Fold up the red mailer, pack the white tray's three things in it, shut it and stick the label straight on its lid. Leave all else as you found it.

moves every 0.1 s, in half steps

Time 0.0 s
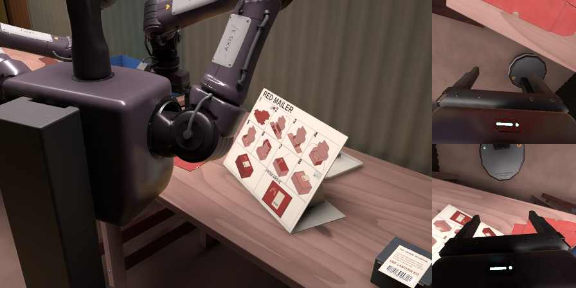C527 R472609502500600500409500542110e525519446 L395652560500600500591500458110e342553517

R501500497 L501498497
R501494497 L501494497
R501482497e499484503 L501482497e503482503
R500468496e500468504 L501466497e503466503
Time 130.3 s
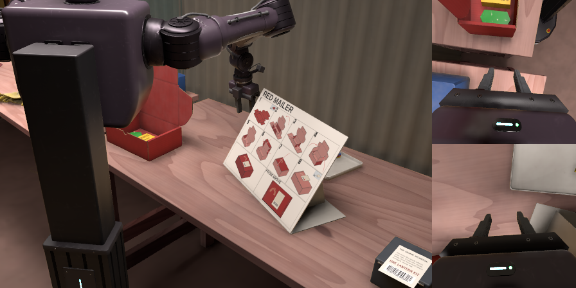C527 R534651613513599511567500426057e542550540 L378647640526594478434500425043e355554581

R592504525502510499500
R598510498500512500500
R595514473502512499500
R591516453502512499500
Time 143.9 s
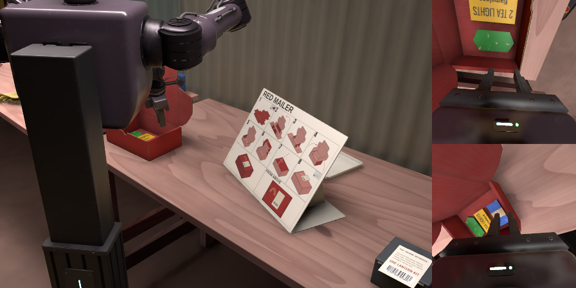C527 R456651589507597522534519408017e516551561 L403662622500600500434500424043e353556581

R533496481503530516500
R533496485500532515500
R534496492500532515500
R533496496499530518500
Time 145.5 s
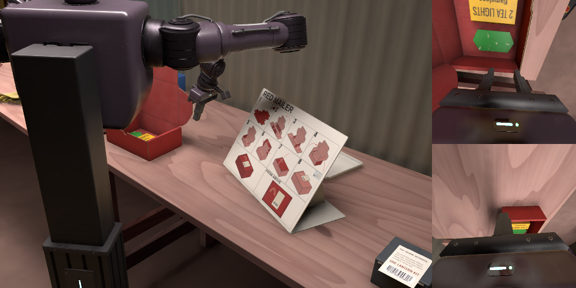C527 R487648593472594517440496420000e550558527 L403662622499600500434500424043e353556581

R498496555485516515500
R469496529494508507500
R446494497505502498500
R438492479513500490500e494494516
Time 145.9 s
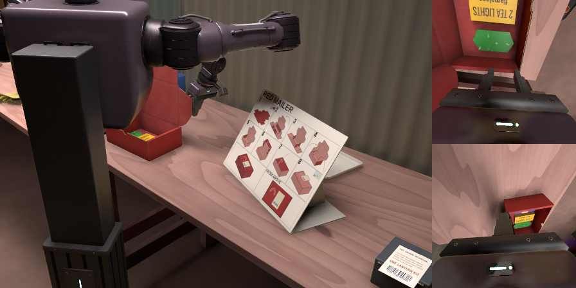C527 R481647600467593515435489425000e547559533 L403662622499600500434500424043e353556581

R435490476519500483500
R432490489523500479500
R428492505527500477500
R432494524527500477500
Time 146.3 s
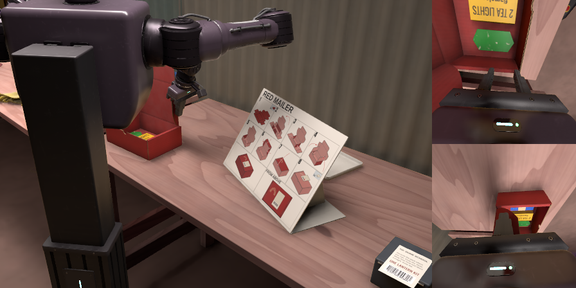C527 R468645597482593530434511425000e542558541 L403662622499600501434500425043e353556581

R439496540525500478500
R458498558524498481500e437494565
R478500573521498484500e446494546 L501520497
R499504577513500490500e465500529
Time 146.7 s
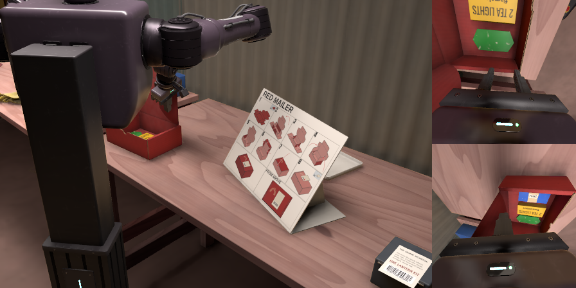C527 R459645606494589545438532428000e528557554 L403662622499600501435500424043e353556581

R513510569507500495500 L501520497499500498500
R512508543
R503502512
R493496479
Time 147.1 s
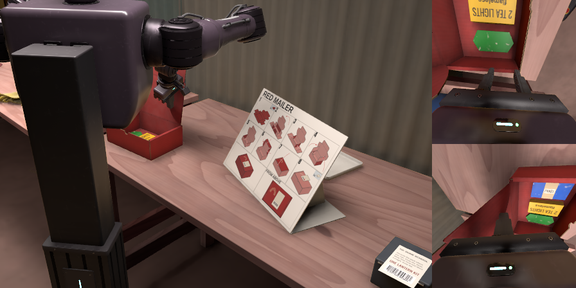C527 R460646617497587549439537430000e526558556 L403662622500600500435500424044e353556581

R487494455
R489494441495500504500
R499496439491500508500
R514498443484500514500e541494469
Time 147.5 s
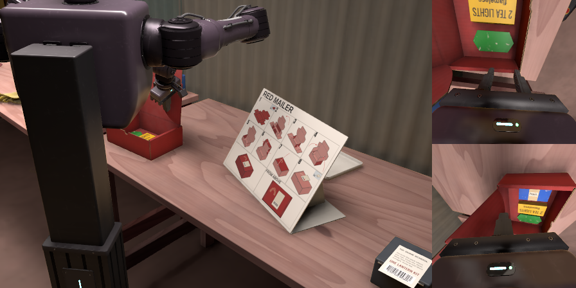C527 R458645608495588547438534429000e530558553 L403662622500600500435500424044e353556581

R528500449480500515500
R540500456480500515500
R546496466481500513500
R546462475479502503500
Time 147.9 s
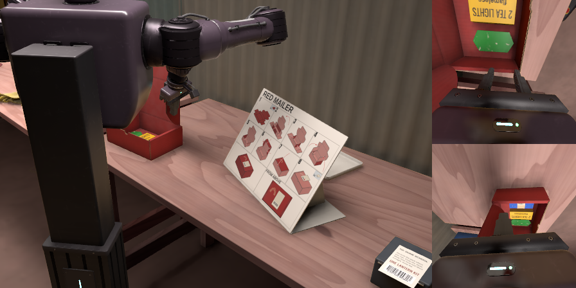C527 R467644596484593533435516425000e541557542 L403662622500600500435500424044e353556581

R544424485476504491500e498444496
R542412510476502484500e480428515
R540416537478502486500e465424524
R540424557480502489500e454412525
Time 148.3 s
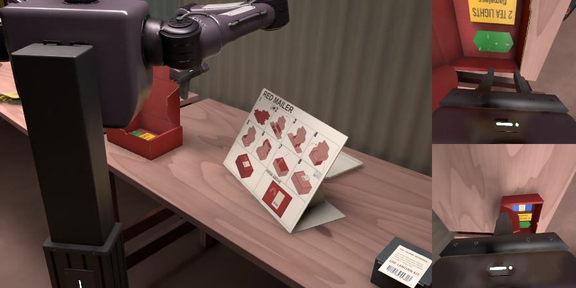C527 R475630596491598519435509425000e539544542 L403662622500600500435500424044e353556581

R541428567481502491500e440414528
R536430572482500493500e428424534
R526436574483500492500e417442541
R493452578489502494500e398458551
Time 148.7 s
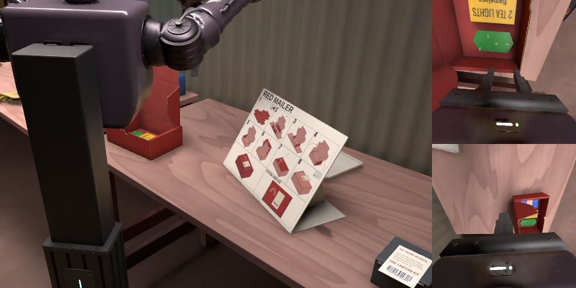C527 R484612613498600503435501424000e524527549 L403662622500600500435500424044e353556581

R459470579492502497500e383476556
R434484577497500497500e380500555
R425496568e387520550
R442502547e416522533
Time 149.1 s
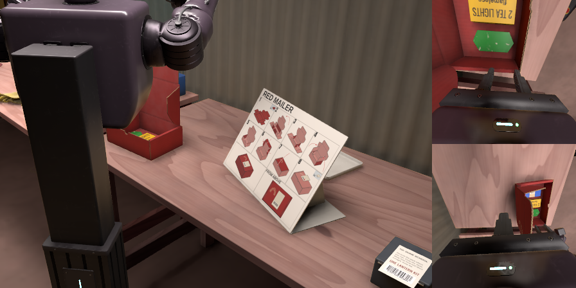C527 R472608629500600499434499425000e499526560 L403662622500600500435500424044e353556581

R468502527
R490500511
R499500503
hold
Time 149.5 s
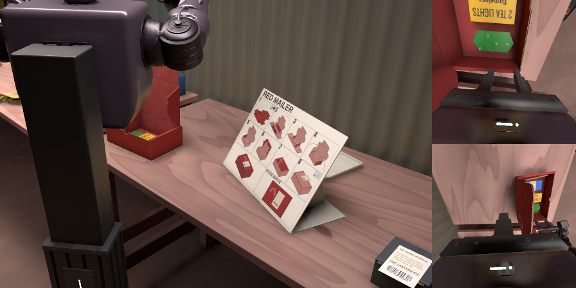C527 R467608633500600500434500425000e492527562 L403662622500600500435500424044e353556581

hold
hold
hold
R501502497
hold
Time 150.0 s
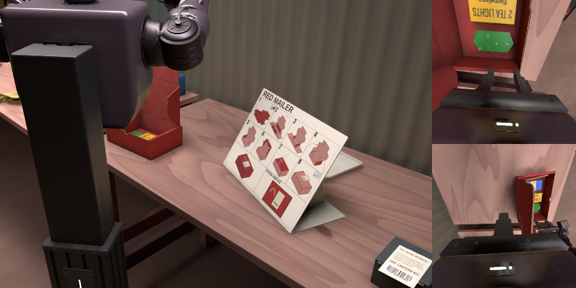C527 R468608633500600500434500425000e493527562 L403662622500600500435500424044e353556581

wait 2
R499502498500500500540
R499502498500500500540
R500500500500500500540
R500500500500500500540
R500500500500500500540
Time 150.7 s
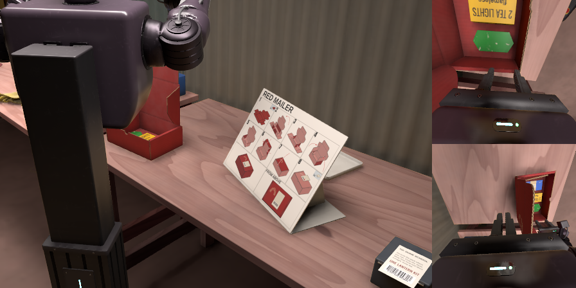C527 R467608633500600500434500425013e493527562 L403662622500600500435500424044e353556581

R500502500500500500540
R501502497500500500540
R501500497500500500533
hold
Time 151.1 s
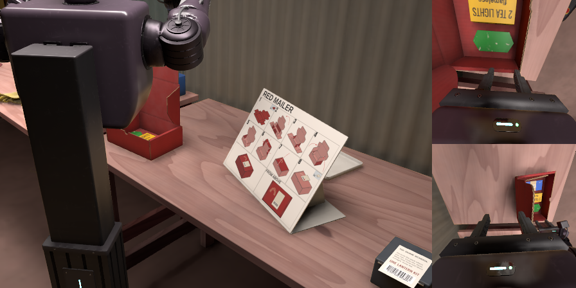C527 R467608633500600500434500425068e493527562 L403662622500600500435500424044e353556581

R500500500
R488500492500498500500
R467500475500494500500
R455502463
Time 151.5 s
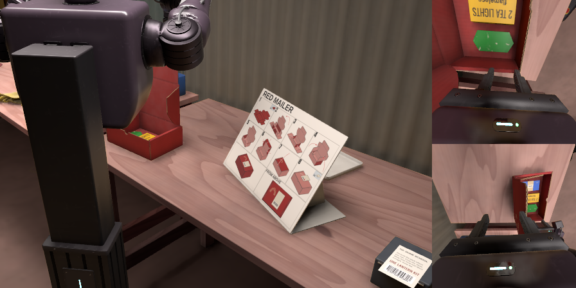C527 R463608630500600500436500423068e494527562 L403662622500600500435500424044e353556581

R456510454500498500500
R462522453
R465536456
R471552465
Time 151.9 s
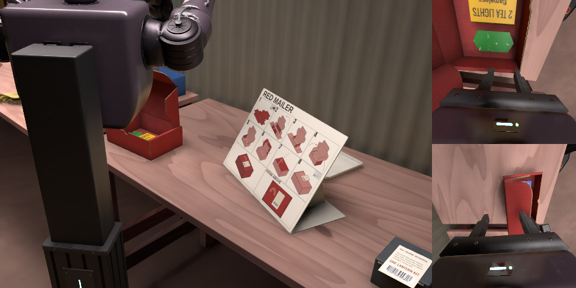C527 R455613620500600501436500423068e498527561 L403662622500600500435501424044e353556581

R478564475
R492564491
R508556509e492524512
R518540521 L498520496496500495500
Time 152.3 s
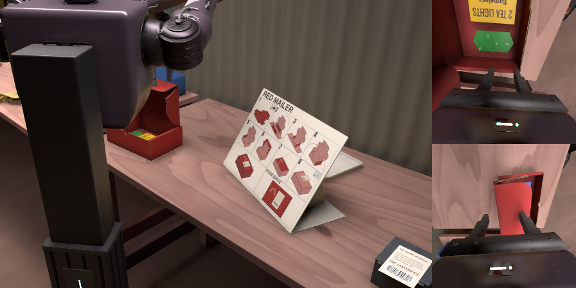C527 R454624619499600500437499423068e499532563 L403662622501600500435500424044e353556581

R519520524 L497520499486500484500
R514508518 L497522499481500476500
R508504509 L497522499478498475500
R495508493 L497520499479498477500
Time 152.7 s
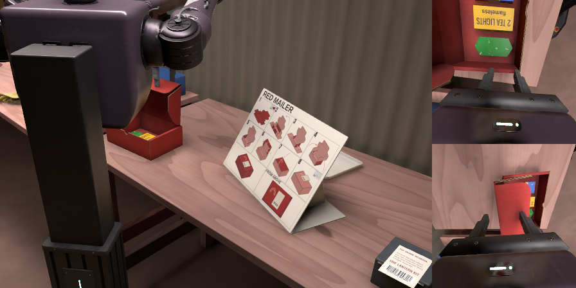C527 R456625622500600500437499423068e498533564 L403662622515598487435500424044e350559580

R477516473 L498520501479496477500
R466524458 L498520501481496476500
R463530455 L496520502481496478500
R466536458501500497500 L496520502485496485500
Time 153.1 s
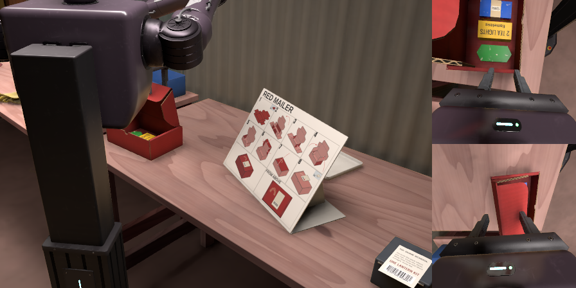C527 R448630612500600500436500423068e499535564 L403662622536589471436501424044e350563580

R468542462503500497500 L497520503490496491500
R470546463507500495500
R472550466511500491500
R476552471516500486500e464514512 L496518502502498504500
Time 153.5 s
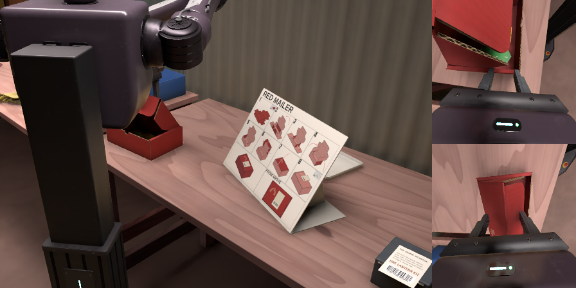C527 R441639604505600507437508423068e497539566 L403662622539586468436501423044e352565581

R481552476519500483500e450510511
R484548479522500480500e444518512
R486544484525500478500e437522510
R490538487525500478500e429520507
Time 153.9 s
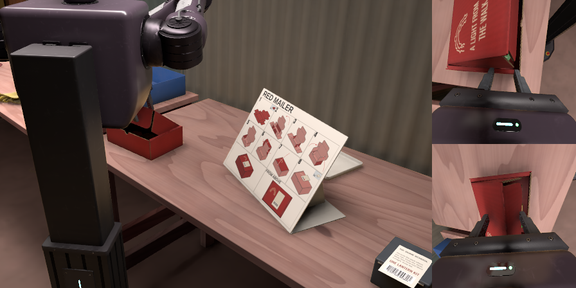C527 R438649599519595524439530426068e486542568 L403662622540586468436501423044e352565581

R493534490525500478500e423522503 L496518502502498504500
R495528493521500482500
R498518496512500488500
R500510500508500492500
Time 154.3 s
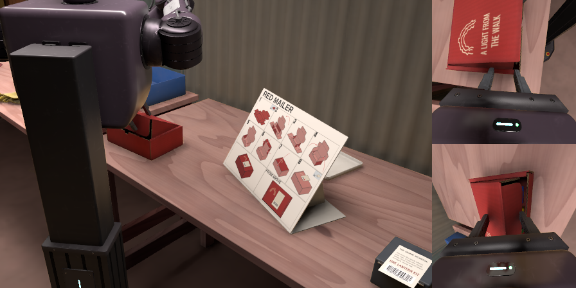C527 R436654598529589535444546431068e473546568 L403662622540586468436501423044e353565581

hold
hold
hold
R503510501500500500504
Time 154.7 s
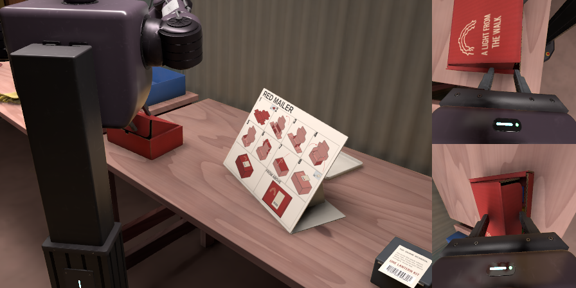C527 R436654598530588536444547432068e471546568 L403662622540586468436501423044e353565581

R499516498
R493516490
R488512483498500501500
R489520485495500504500
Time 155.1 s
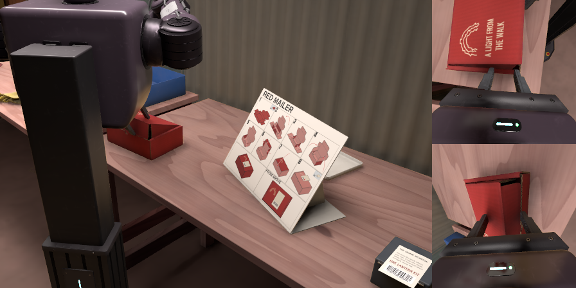C527 R435657596530589536444547432073e470548568 L403662622540586468436501423044e352565581

R490532487492500508500
R494536492491498508500
R497532497492498506500
R499528498493500505500e515530504
